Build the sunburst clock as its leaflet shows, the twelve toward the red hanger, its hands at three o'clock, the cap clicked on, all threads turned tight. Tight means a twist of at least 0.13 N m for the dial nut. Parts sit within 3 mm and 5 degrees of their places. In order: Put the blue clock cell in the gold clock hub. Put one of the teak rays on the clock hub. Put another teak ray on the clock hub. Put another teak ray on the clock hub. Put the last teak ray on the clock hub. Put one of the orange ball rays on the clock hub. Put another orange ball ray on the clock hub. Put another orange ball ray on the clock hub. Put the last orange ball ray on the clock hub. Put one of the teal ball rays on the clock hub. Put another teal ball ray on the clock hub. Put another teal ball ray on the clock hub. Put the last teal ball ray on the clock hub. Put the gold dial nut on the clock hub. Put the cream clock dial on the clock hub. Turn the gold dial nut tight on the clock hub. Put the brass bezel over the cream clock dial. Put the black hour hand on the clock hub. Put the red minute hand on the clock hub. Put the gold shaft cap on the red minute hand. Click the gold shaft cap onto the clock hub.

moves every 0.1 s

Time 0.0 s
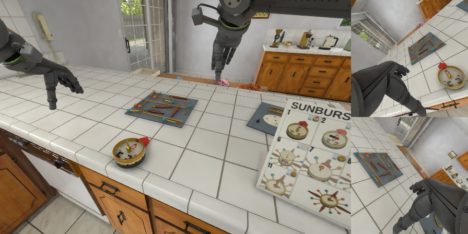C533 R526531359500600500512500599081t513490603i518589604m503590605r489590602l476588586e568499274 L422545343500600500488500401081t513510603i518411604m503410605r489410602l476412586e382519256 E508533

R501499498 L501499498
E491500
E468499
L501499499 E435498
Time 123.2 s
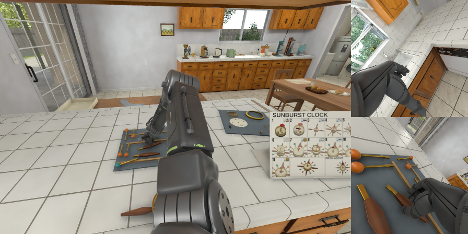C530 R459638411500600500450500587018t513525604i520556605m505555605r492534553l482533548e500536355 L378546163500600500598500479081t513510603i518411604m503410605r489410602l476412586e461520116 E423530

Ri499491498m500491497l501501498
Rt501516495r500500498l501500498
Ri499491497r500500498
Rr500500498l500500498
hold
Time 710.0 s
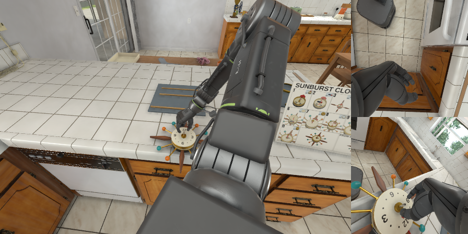C543 R506627366500600500407500464016t513519605i513559605m505536562r492534556l482533550e545520343 L343609111436544437467410471021t510482604i517453605m500444607r492466551l482469546e430547121 E438543

R502496500500476500500
R501496500500476500500
R501496500500476500500
R501497499500476500500
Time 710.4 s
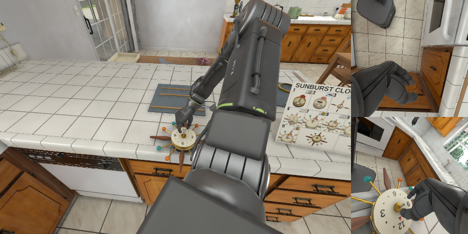C543 R506625366500600500420500440016t513519605i513559605m505536562r492534556l482533550e541521345 L343609111436544437467410471021t510482604i517453605m500444607r492466551l482469546e430547121 E438543

R501497500500476500500
R501497500500476500500
R501497500500476500500
R501497499500476500500
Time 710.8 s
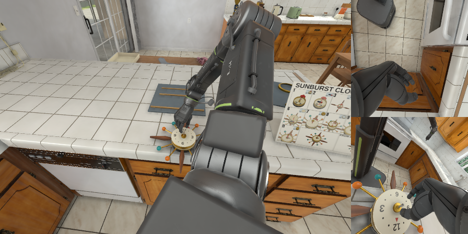C543 R506625366500600500439500421016t513519605i513559605m505536562r492534556l482533550e539522347 L343609111436544437467410471021t510482604i517453605m500444607r492466551l482469546e430547121 E438543

R501496499500476500500
R501496499500476500500
R501496500500476500500e487501504
R501497500500476500500
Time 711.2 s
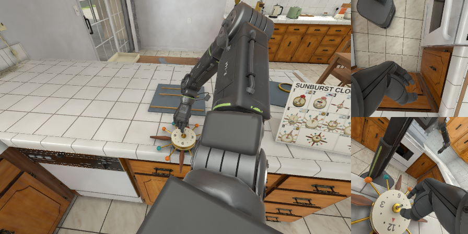C543 R506623365500600500463500407016t513519605i513559605m505536562r492534556l482533550e536523348 L343609111436544437467410471021t510482604i517453605m500444607r492466551l482469546e430547121 E438543

R501497500500476500500
R501497500500476500500
R501496499500476500500
R501496499500476500500
